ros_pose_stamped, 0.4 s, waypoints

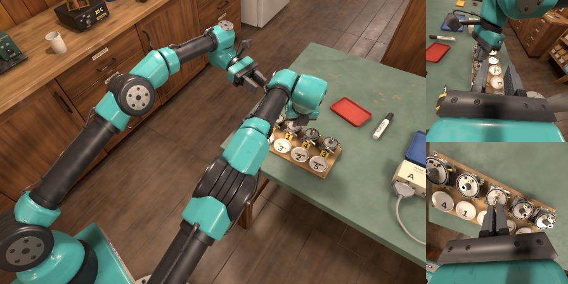R 869 -5 954, 21 21 -96, 72 -69 0, 4. L 821 137 1052, 0 -98 -21, -100 0 0, 32. Camera 293 -331 1692, 33 50 -80, 75 -65 -9
right_pose: {position: {x: 0.8693, y: -0.0049, z: 0.9541}, orientation: {x: -0.910, y: -0.387, z: -0.139, w: 0.056}}
right_gripper: {position: 0.0038}
left_pose: {position: {x: 0.8212, y: 0.1373, z: 1.0522}, orientation: {x: 0.551, y: -0.548, z: 0.446, w: 0.444}}
left_gripper: {position: 0.0318}

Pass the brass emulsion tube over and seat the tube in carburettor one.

right_pose: {position: {x: 0.8694, y: -0.0049, z: 0.9500}, orientation: {x: -0.910, y: -0.387, z: -0.139, w: 0.056}}
right_gripper: {position: 0.0000}
left_pose: {position: {x: 0.8212, y: 0.1374, z: 1.0522}, orientation: {x: 0.552, y: -0.548, z: 0.444, w: 0.444}}
